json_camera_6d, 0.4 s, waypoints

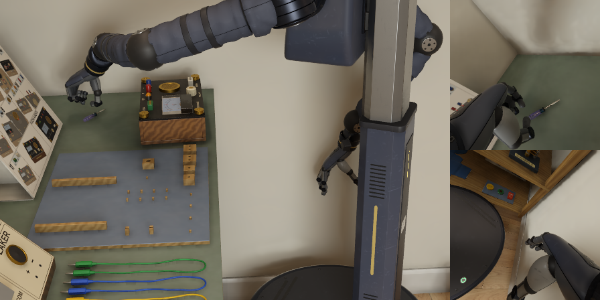R 358 116 2305, 35 89 31, -87 19 45, 96, tips 15 -12 123, 21 106 124, 4 106 125, -13 107 122, -28 104 102. L -385 -121 2104, 4 90 44, 87 19 -45, 10, tips 17 -29 107, 18 -65 108, 6 -43 74, -10 -40 66, -22 -39 60. Base. Camera 1658, -4 -90 -44
{"right": {"position": [0.358, 0.116, 2.305], "rotation": [-0.338, 0.423, -0.841, -0.874, 0.190, 0.447], "gripper": 0.096, "thumb": [0.015, -0.012, 0.123], "index": [0.021, 0.106, 0.124], "middle": [0.004, 0.106, 0.125], "ring": [-0.013, 0.107, 0.122], "little": [-0.028, 0.104, 0.102]}, "left": {"position": [-0.385, -0.121, 2.104], "rotation": [0.489, -0.400, 0.775, 0.871, 0.186, -0.454], "gripper": 0.010, "thumb": [0.017, -0.029, 0.107], "index": [0.018, -0.065, 0.108], "middle": [0.006, -0.043, 0.074], "ring": [-0.010, -0.040, 0.066], "little": [-0.022, -0.039, 0.060]}, "base": [0.000, 0.000, 0.000]}

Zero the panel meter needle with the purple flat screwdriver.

{"right": {"position": [0.358, 0.116, 2.305], "rotation": [-0.338, 0.423, -0.841, -0.874, 0.190, 0.447], "gripper": 0.096, "thumb": [0.015, -0.012, 0.123], "index": [0.021, 0.106, 0.124], "middle": [0.004, 0.106, 0.125], "ring": [-0.013, 0.107, 0.122], "little": [-0.028, 0.104, 0.102]}, "left": {"position": [-0.384, -0.083, 2.128], "rotation": [0.490, -0.394, 0.778, 0.871, 0.188, -0.454], "gripper": 0.010, "thumb": [0.017, -0.029, 0.106], "index": [0.017, -0.065, 0.108], "middle": [0.006, -0.043, 0.074], "ring": [-0.010, -0.040, 0.065], "little": [-0.021, -0.039, 0.059]}, "base": [0.000, 0.000, 0.000]}
